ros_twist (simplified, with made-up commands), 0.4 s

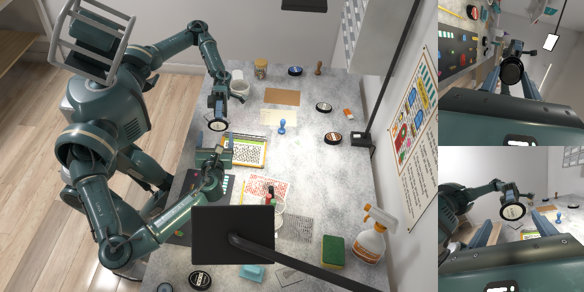R 406 -47 231, -13 99 -1, 99 13 0, 84. L 401 24 227, 13 -99 -6, -1 -6 100, 46. Base. Camera 590 -864 1086, -14 67 -73, 98 19 -2

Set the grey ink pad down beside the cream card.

right_twist: {linear: {x: 0.005, y: 0.043, z: -0.056}, angular: {x: -0.26, y: 0.26, z: -0.66}}
right_gripper: {position: 0.075}
left_twist: {linear: {x: 0.051, y: 0.098, z: -0.070}, angular: {x: 0.96, y: 0.08, z: -0.04}}
left_gripper: {position: 0.036}
cmd_vel: {linear: {x: 0.000, y: 0.000}, angular: {z: 0.000}}
